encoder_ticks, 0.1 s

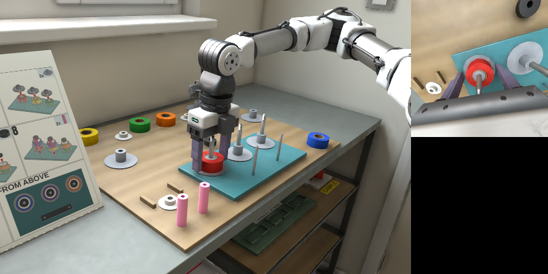R joints 40 101 -92 124 98 -82 85, 613 148 42, 0 0 -100, -4 -100 0, 74. Torso joints 563. Base. Camera 185 676 404, 59 -70 -41, -74 -67 7
2508,3194,999,3457,3160,1113,3014,74,563,0,0,2048

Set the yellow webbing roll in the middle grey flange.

2508,3206,1020,3450,3182,1101,3009,74,564,0,0,2048
